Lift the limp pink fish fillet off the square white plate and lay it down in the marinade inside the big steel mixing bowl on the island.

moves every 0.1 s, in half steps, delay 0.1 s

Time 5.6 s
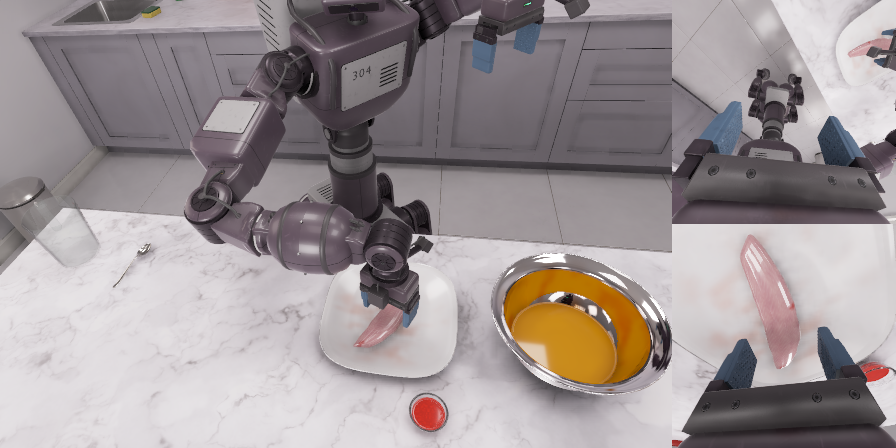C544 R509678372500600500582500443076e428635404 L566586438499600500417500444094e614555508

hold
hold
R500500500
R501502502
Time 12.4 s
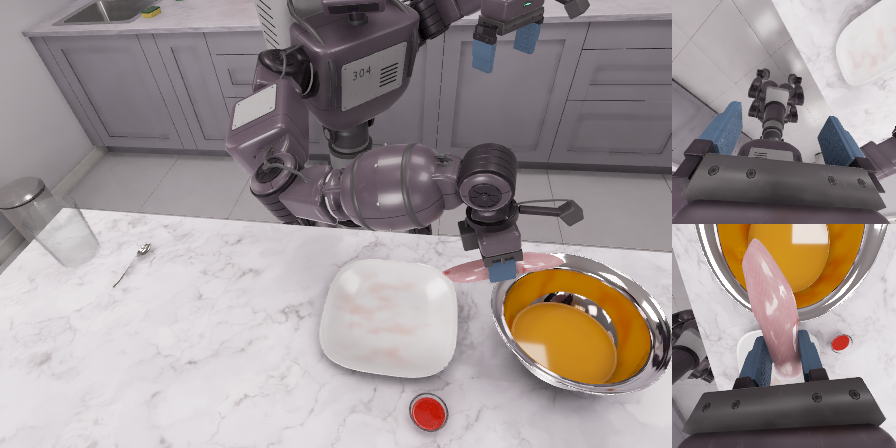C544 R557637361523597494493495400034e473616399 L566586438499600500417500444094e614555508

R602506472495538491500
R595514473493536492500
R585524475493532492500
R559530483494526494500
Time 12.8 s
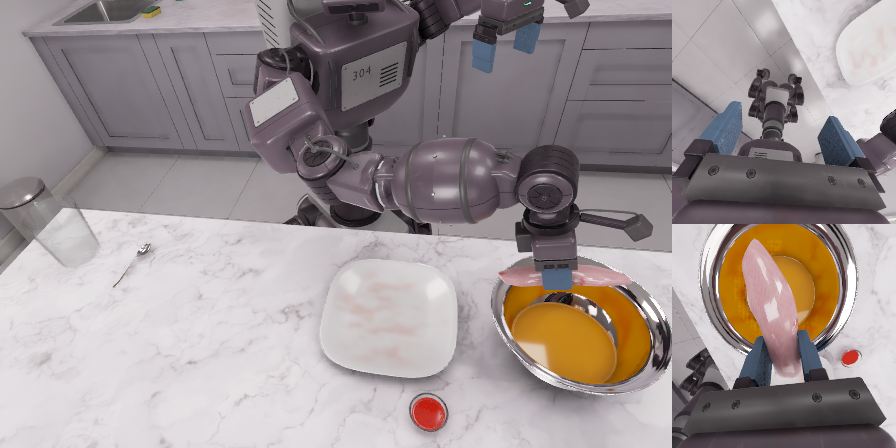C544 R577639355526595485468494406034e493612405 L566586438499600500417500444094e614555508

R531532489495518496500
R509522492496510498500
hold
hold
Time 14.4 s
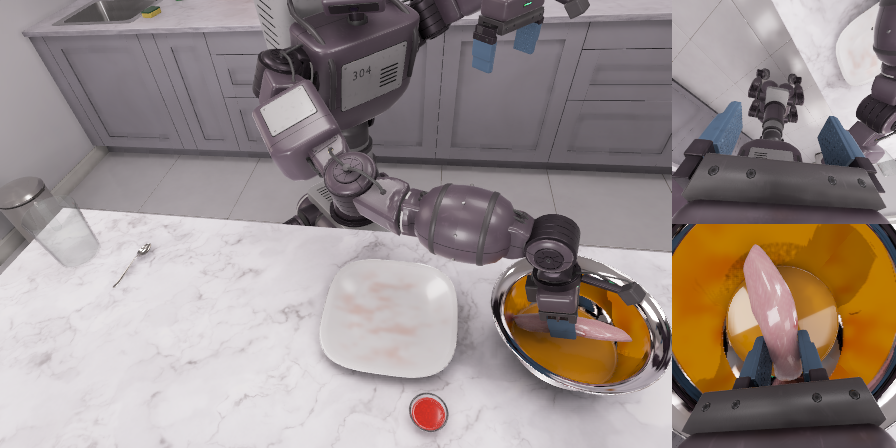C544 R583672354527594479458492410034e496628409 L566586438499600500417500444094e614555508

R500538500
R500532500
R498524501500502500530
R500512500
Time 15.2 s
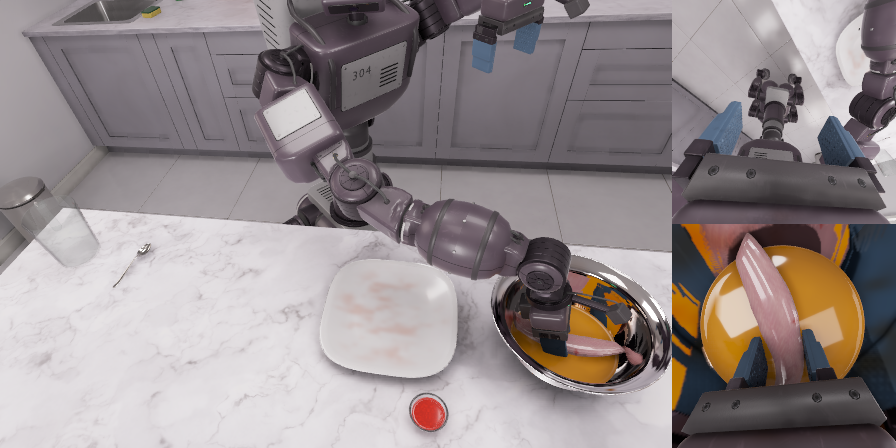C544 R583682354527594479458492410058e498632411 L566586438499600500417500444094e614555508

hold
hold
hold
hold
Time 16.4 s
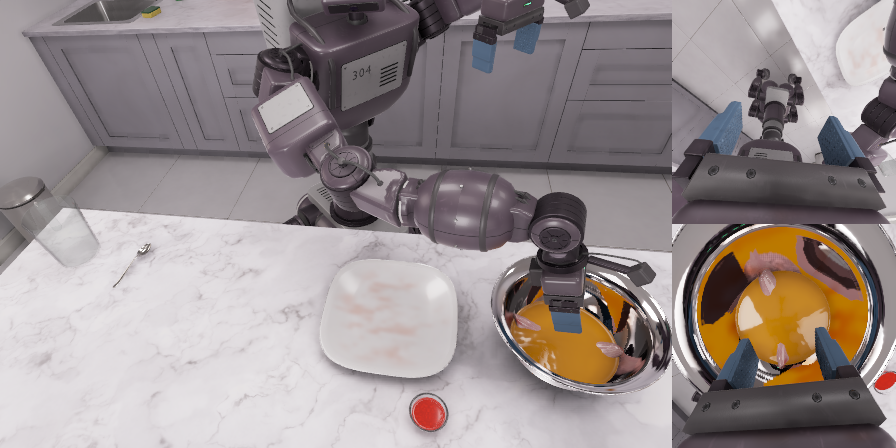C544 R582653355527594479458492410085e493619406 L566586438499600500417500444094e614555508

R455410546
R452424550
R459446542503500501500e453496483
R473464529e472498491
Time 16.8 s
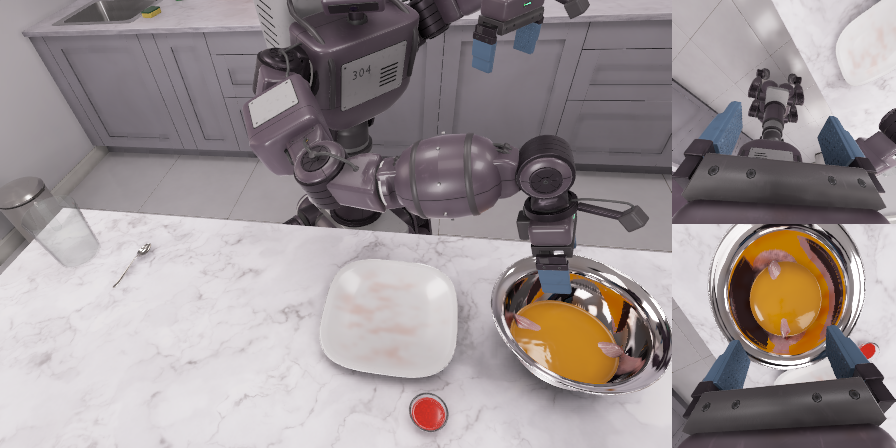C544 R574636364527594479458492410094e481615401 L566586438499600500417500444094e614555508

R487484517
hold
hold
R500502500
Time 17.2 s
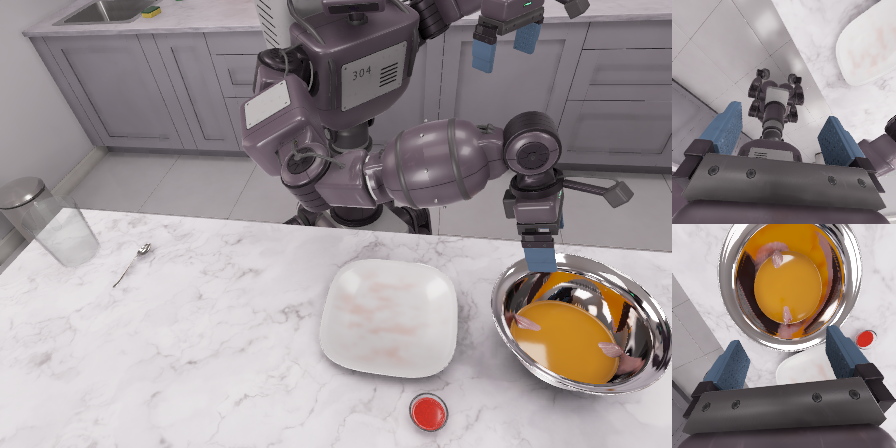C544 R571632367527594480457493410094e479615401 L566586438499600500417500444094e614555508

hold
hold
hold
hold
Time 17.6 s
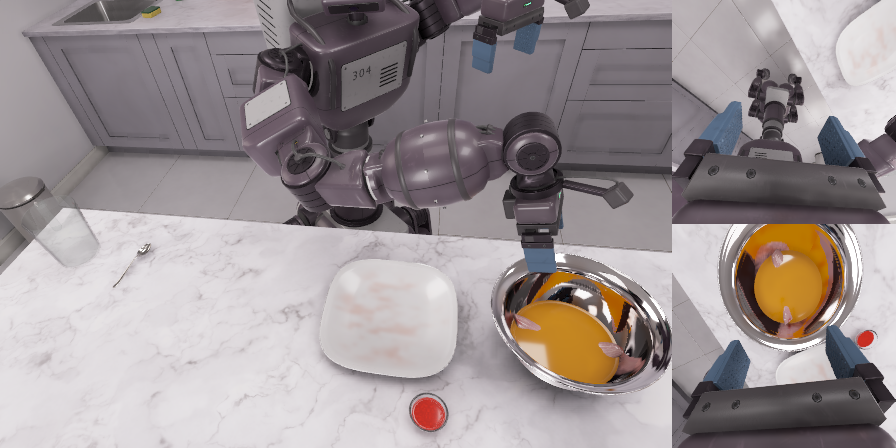C544 R571632367527594480458493410094e479615401 L566586438499600500417500444094e614555508

hold
hold
hold
hold
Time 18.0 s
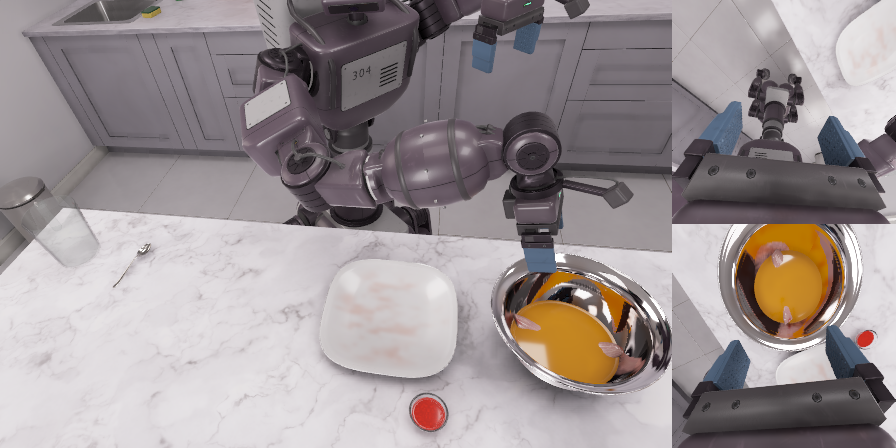C544 R571632367527594480458493410094e479615401 L566586438499600500417500444094e614555508

hold
hold
hold
hold
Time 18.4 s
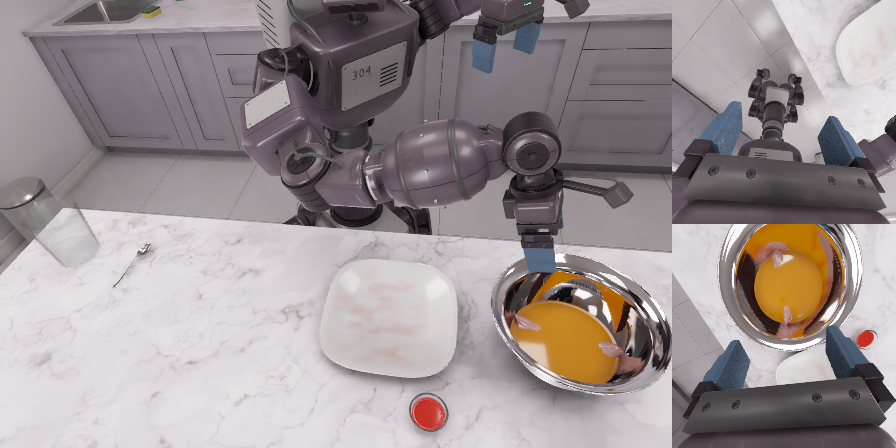C544 R571632367527594480458493410094e479615401 L566586438499600500417500444094e614555508

hold
hold
hold
hold
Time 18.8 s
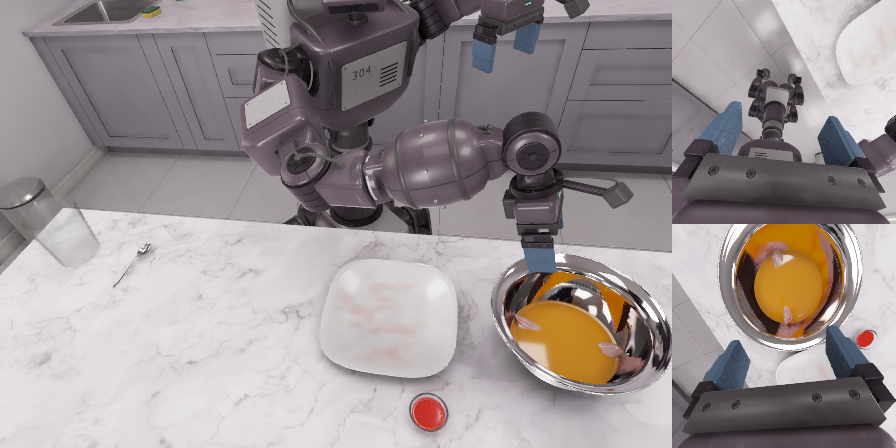C544 R571632367527594480458493410094e479615401 L566586438499600500417500444094e614555508

done
